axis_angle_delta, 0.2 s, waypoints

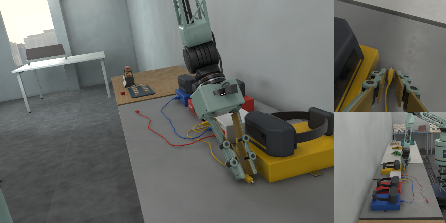R 294 -605 30, -53 -9 -85, -17 99 0, 23. Camera -330 -309 430, 94 -17 -30, -22 -97 -14

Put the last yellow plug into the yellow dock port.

position: 0.0 0.0 0.0; rotation: -0.13 0.08 0.99 0.2; gripper: 0.0
